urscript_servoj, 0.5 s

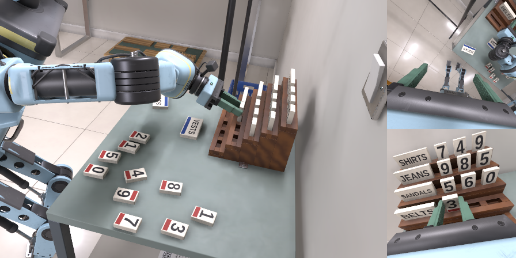R joints 134 20 -116 92 33 -86 -69, 703 -172 87, 83 -41 -38, -44 -90 1, 33. L joints 167 24 -94 73 -53 115 -125, 474 154 384, 0 0 -100, 0 -100 0, 110. Torso joints 330. Base. Camera 356 -959 594, 22 79 -58, 97 -21 8
servoj([2.3351, 0.3504, -2.0209, 1.6141, 0.5742, -1.4938, -1.1990]) # right
rq_move(179) # right
servoj([2.9211, 0.4270, -1.6383, 1.2678, -0.9269, 2.0108, -2.1757]) # left
rq_move(0) # left
set_torso([0.330])
set_base([0.000, 0.000, 0.0000])

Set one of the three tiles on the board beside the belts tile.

servoj([2.3136, 0.3468, -2.0286, 1.6070, 0.5576, -1.4887, -1.1840]) # right
rq_move(201) # right
set_base([0.000, 0.000, -0.0002])
